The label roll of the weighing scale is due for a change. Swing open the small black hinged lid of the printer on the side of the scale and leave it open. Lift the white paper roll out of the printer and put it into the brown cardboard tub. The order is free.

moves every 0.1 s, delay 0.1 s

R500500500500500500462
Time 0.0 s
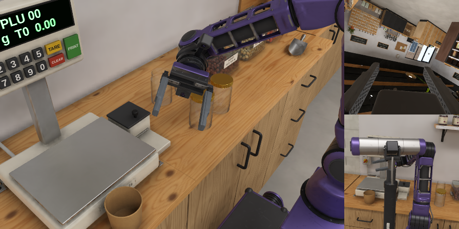C538 R499595362482512402595527486080e586551394

R498504506504499501500
R495510517511496503500
R491515528518494505500
R488520537523493507500
R486523541526492508500
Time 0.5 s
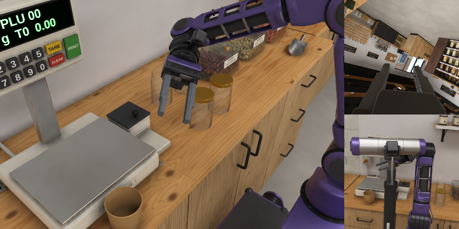C538 R496600371488531406594534499042e582552397

R485523543527492508500
R486523544528492509500
R486522545528491509500
R485522546528491508500
R484522546527492508500
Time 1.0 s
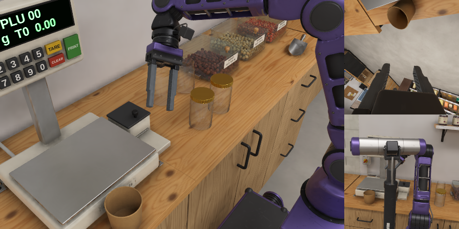C538 R488613396492572431584541534042e574556403

R484521546527492508500
R484521546528492508500
R484520546528492509500
R484520546528492509500
R483523546528492509500
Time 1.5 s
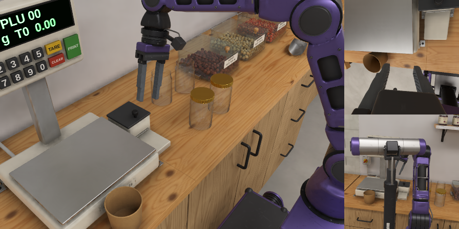C538 R479624422486596474570528565042e569558403

R482525543528491509500
R483526538526492508500
R484527532524493507500
R487527523517495505500
R490525513
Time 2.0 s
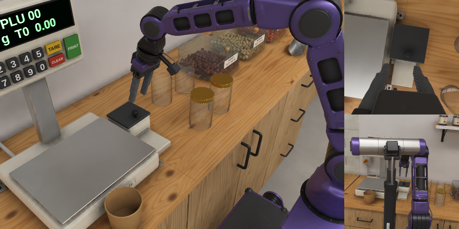C538 R469638443472595517557502582042e568558400

R494519506
hold
hold
R500500500
hold
R500507503
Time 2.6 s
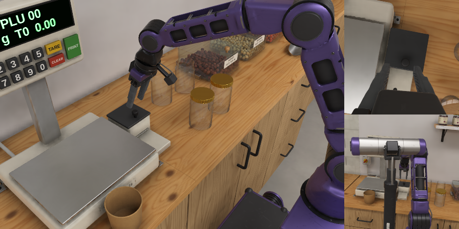C538 R467644445471594520556500583042e565560401

R499518507
R498525509
R496525508
R496521506
R496517505
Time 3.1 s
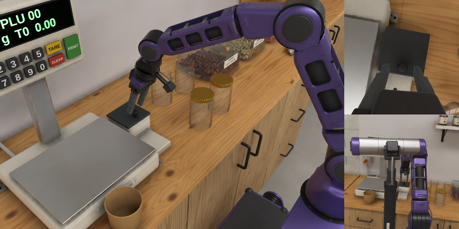C538 R466653448471594520556500583042e561563404

R497510503
R498504501
hold
hold
R500500500500500500476
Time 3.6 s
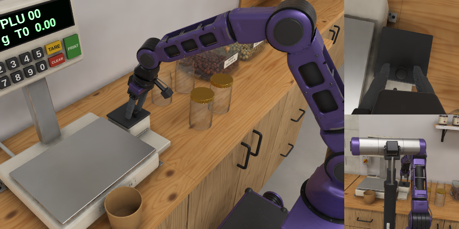C538 R464658450471594520556500583042e559565406

hold
hold
hold
R500498500500500501494
R497491502499500501500
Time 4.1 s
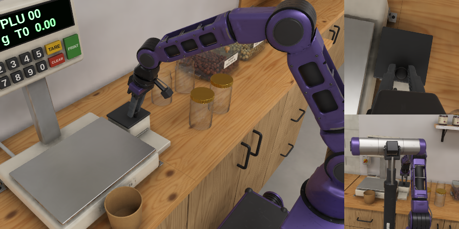C538 R464658450471594520556500583022e559565406

R494482505498500501500
R489477508498501502500
R486477511499502503500
R482479514498501503507
R479482516498502502504
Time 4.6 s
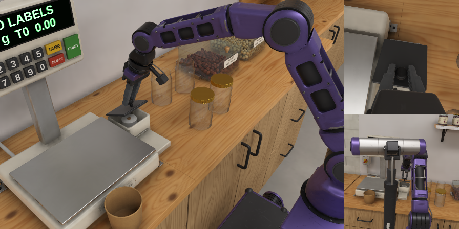C538 R459647454469594515557506582022e557567409

R477487518499503501500
R476491518499503502500
R475496519500503501500
R476499518500503501500
R478503516499502501500
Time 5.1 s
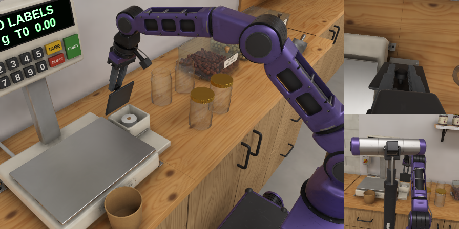C538 R448642463469594514561508579022e548577415

R481505513500502500500
R485505510501502500500
R489504506
R494503503
R497501500
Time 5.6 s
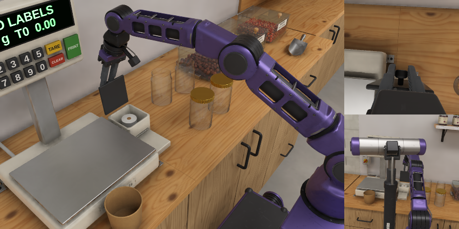C538 R441645470470594515564508577022e538591420

hold
hold
R500494498500500501540
R503486497500500501540
R507474495501498501540
R509464493501496500540
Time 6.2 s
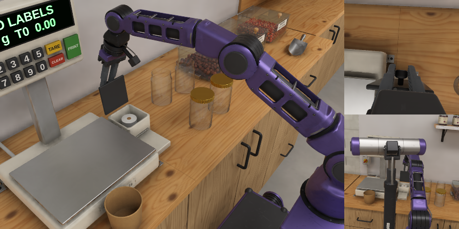C538 R442644469470594514564509576022e539590419

R516462488501490499539
R521487483500483496500
R525497479501480495500
R525506477501480495500
R521518479500480495500
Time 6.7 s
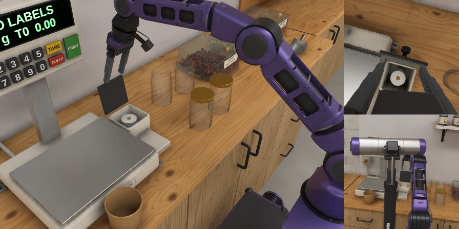C538 R451632462471595509545505589063e548577416

R517526485500480495500
R511532490501480495500
R507532494501480495500
R503530498500482495500
R501527499500485496500
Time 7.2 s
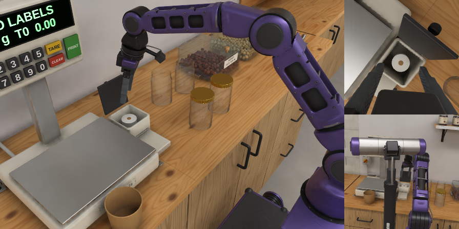C538 R459646454478598501508500600063e553573417

R501522500500490498500
R501517500500493499500
R500509500
hold
hold
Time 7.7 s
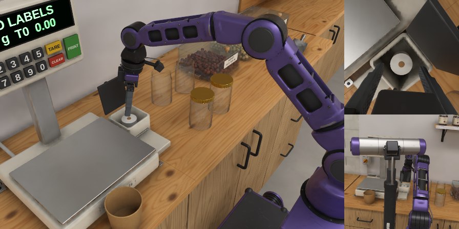C538 R459657454482598498490500599063e551578420

hold
R501510500
R502520501
R501522501500500499500
R500519500
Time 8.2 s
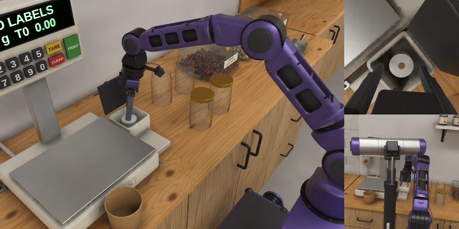C538 R460662454482598498490500599063e550578421

R500515500
R500510501
R500505500
hold
hold
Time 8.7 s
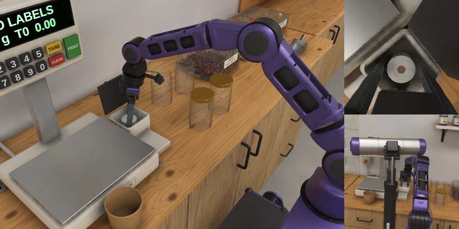C538 R460668454483599498490500599063e549580422

R500500500
R500500500500500500460
R500500500500500500460
R500500500500500500460
R500500500500500500490
R500498500500500500490
R500490500500500500490
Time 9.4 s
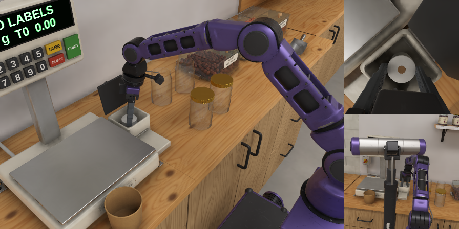C538 R460668454483599498490500599051e549580422

R500478500500500501500
R500464500500500502500
R499454499500500504500
R499451492499500507500
R499453483499500509500
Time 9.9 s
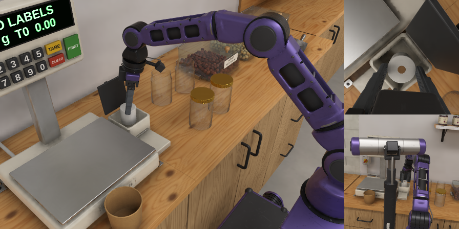C538 R459651453478598498490500599051e555573419

R500468467499500508500
R502486453499500506500
R503496446
R504499446
R504500446
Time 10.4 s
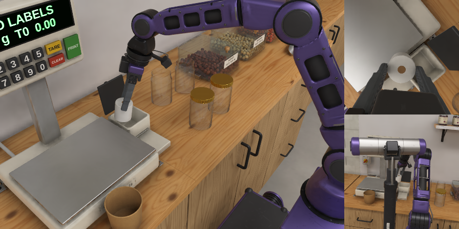C538 R460639434467594497490500599051e564563409

R504500447
R504500446500500500500
R504500445
R504500446500500498500
R505500447500500496500
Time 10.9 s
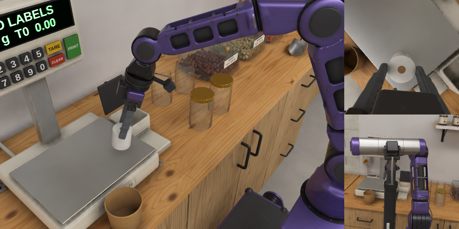C538 R463639404467594497490500599051e569557397

R505500447501500494500
R506500447501500492500
R505503452500500492500
R504505459500500493500
R503511471
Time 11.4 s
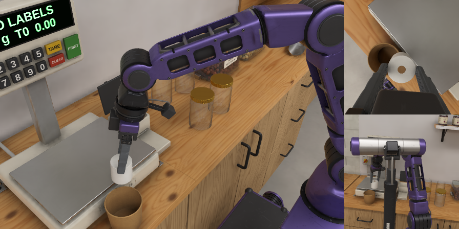C538 R466640375479598498490500600051e565558388

R502515483500499498500
R501510493
R500504498500500500500
R500500500
hold
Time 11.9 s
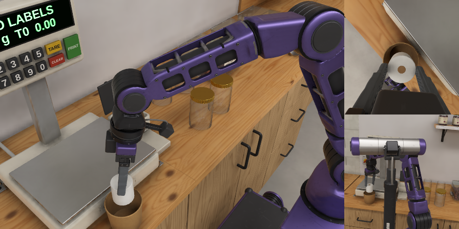C538 R467645366483599498490500599051e562559386

hold
hold
R499511499
R499522499
R499528499
R499529500
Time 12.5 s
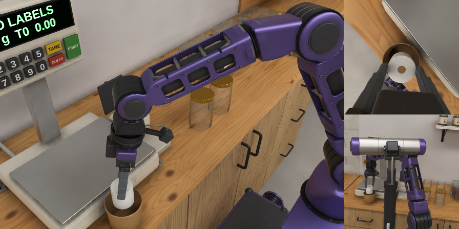C538 R467650366483599498490500599051e560560386

R499528500
R500525500
R500520500
R500517500
R500513500
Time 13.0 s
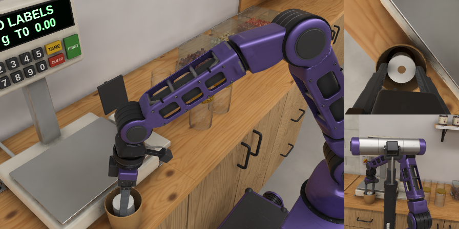C538 R466665366483599498490500599051e554564386

R500508500
R501504500
hold
R500500500
hold
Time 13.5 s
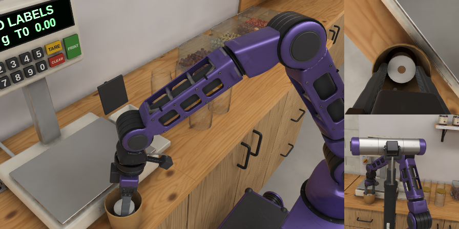C538 R466668366483598498490500599051e554564386

R500500500500500500510
R500500500500500500503
R500499500
R500491500
R500483500
R500477500
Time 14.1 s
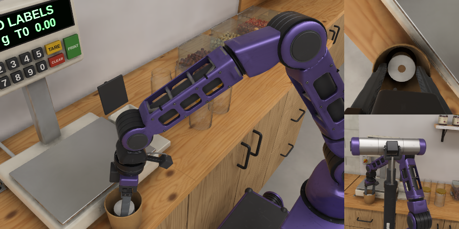C538 R466667366483598498490500599054e554564386

R500476500
R501485500
R500495500
hold
hold
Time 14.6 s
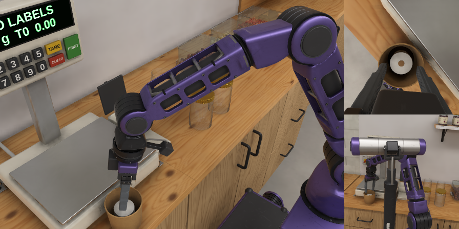C538 R466658366483598498490500599054e558562386

R500487500500500502526
R502473500500500505500
R506466500499500508500
R509468501499500509500
R511473502499500509500
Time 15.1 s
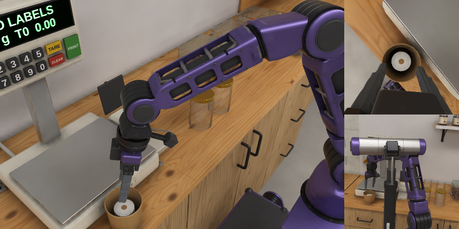C538 R467648366476597497490500599054e565557386

R510479501499500507500
R506489500
R502497500500500501500
R500500500
hold
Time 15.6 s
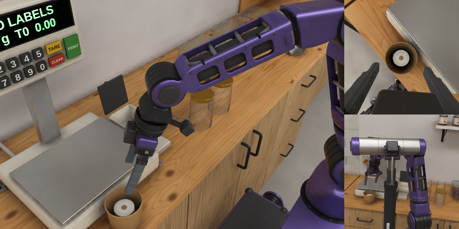C538 R471639366466594496490500599080e577553384

hold
hold
hold
hold
hold
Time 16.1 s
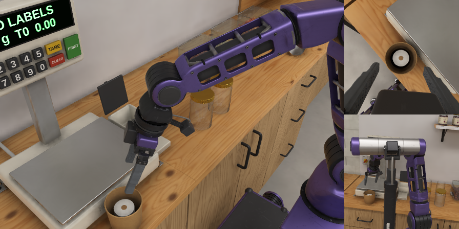C538 R471639366466594496490500599080e577553384

hold
hold
hold
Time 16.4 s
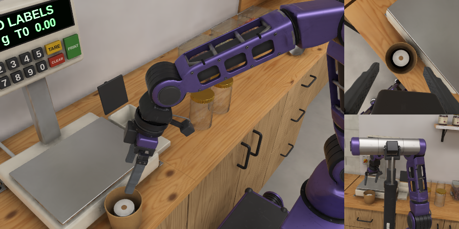C538 R471639366466594496490500599080e576553384

hold
hold
hold
hold
hold
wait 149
done
